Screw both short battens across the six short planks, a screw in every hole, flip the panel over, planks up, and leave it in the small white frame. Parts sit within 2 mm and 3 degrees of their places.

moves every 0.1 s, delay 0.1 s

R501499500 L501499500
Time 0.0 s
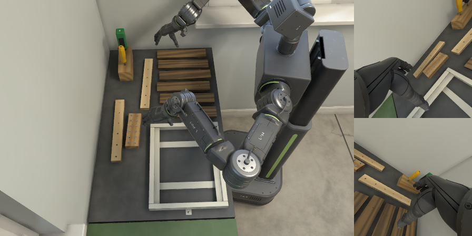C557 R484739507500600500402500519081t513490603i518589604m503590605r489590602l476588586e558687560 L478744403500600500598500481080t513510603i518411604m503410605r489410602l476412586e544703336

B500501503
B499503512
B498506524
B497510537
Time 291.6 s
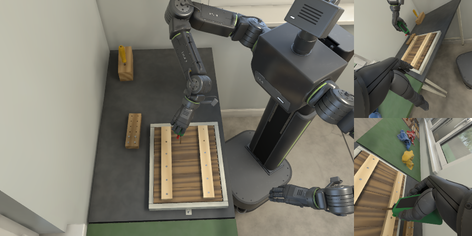C557 R498745397481598510460501408037t517502604i520551608m502552608r488551603l473544593e498675482 L589746328500600500588500453080t513510603i518411604m503410605r489410602l476412586e680709335

R425498522e501507525
R425498522500501501500e500509518
R425498522e500507513
R425499522
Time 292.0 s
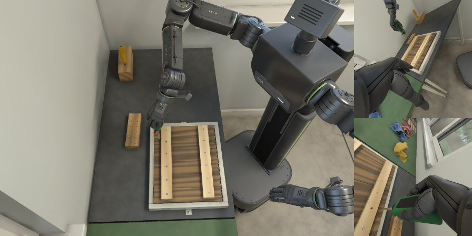C557 R475745403481598510460501408037t517502604i520551608m502552608r488551603l473544593e499678491 L589746328500600500588500453080t513510603i518411604m503410605r489410602l476412586e680709335

R426500522
R430506521
R436513519
R454522514
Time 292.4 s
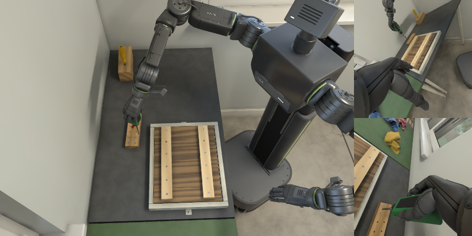C557 R451746409481598510459501409037t517502604i520551608m502552608r488551603l473544593e498681493 L589746328500600500588500453080t513510603i518411604m503410605r489410602l476412586e680709335

R472526508
R488521504
R497512501
hold
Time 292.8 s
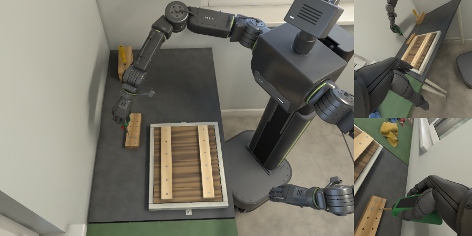C557 R441754412481598510459501409037t517502604i520551608m502552608r488551603l473544593e496689490 L589746328500600500588500453080t513510603i518411604m503410605r489410602l476412586e680709335

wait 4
R502498500
hold
R502498500
hold
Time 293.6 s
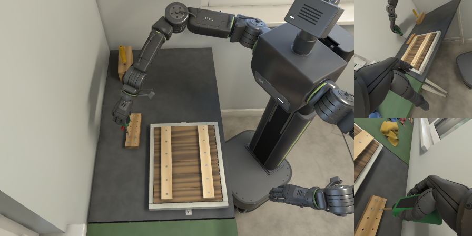C557 R442754412481598510459501409037t517502604i520551608m502552608r488551603l473544593e496689490 L589746328500600500588500453080t513510603i518411604m503410605r489410602l476412586e680709335

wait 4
R502501501e500498497
R502503502500500501500e500498498
R502504502
R501504502
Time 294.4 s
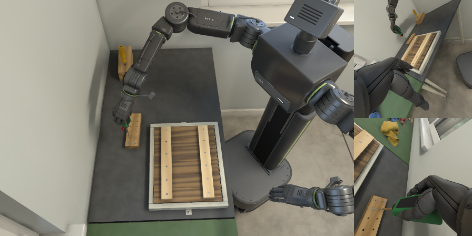C557 R442756412480598510459501409037t517502604i520551608m502552608r488551603l473544593e496688490 L589746328500600500588500453080t513510603i518411604m503410605r489410602l476412586e680709335

R501504501
R501504501
R501505501
R501507501
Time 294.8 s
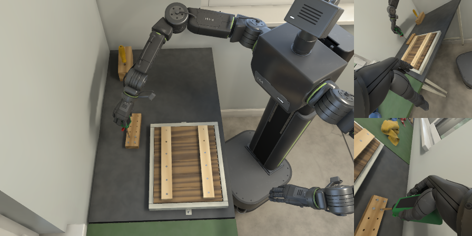C557 R442757412480597510459501409037t517502604i520551608m502552608r488551603l473544593e496689489 L589746328500600500588500453080t513510603i518411604m503410605r489410602l476412586e680709335

R501507501
R501507501
hold
hold
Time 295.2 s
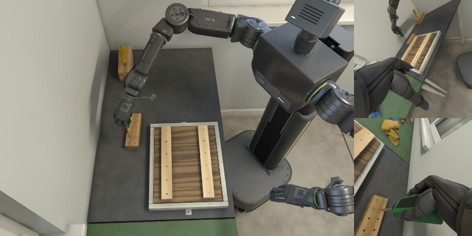C557 R442758412479597510459501409037t517502604i520551608m502552608r488551603l472544593e496689489 L590746328500600500588500453080t513510603i518411604m503410605r489410602l476412586e680709334

R501502502
R501499502
R500495502
R500490501500500500500
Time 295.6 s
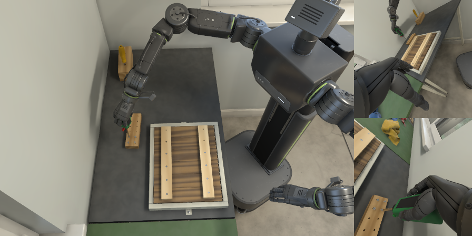C557 R442758412480597510459501409037t517502604i520551608m502552608r488551603l472544593e496689489 L590746328500600500588500453080t513510603i518411604m503410605r489410602l476412586e680709334

R501482501
R502473501
R502465501
R503460501e503483503
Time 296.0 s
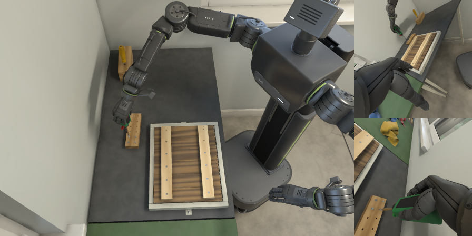C557 R442751412480597510459501409037t518502604i520551608m502552608r488551603l472544593e497687491 L589746328500600500588500453080t513510603i518411604m503410605r489410602l476412586e680709335

R512462498e504480503
R525468495
R544478491
R559487488
